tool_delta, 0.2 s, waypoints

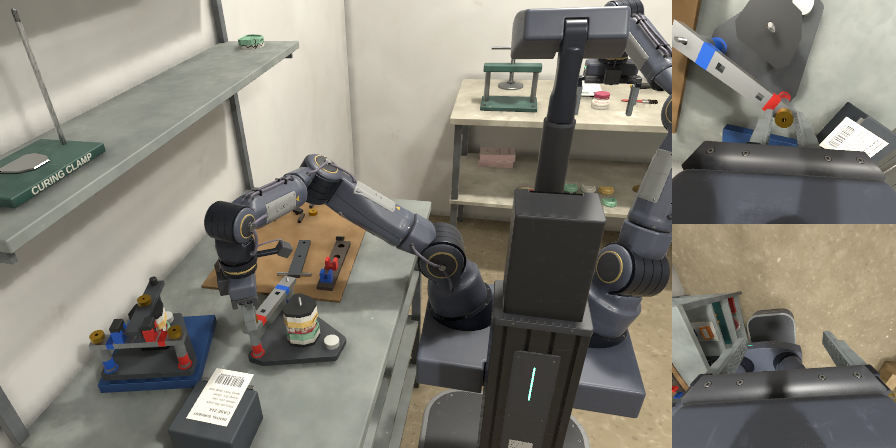R 632 487 1248, 0 100 0, 96 0 -27, 110. L -219 683 770, 0 100 0, 19 0 -98, 32. Base. Camera 799, -4 53 85, 100 7 0

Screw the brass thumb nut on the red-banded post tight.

R500500500500500500500 L500501500500500500486 B500500500
